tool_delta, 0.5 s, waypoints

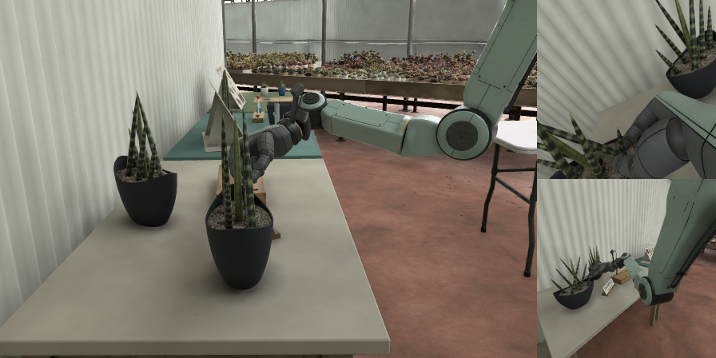R -50 269 901, -12 44 -89, -96 17 21, 0, tips 22 42 149, 23 68 150, 8 54 76, -13 51 67. Base. Camera 437, -1 29 96, 100 2 0

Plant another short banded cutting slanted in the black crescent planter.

R499500501500500500516t499489500i498513500m500499507r500498510 B500500500
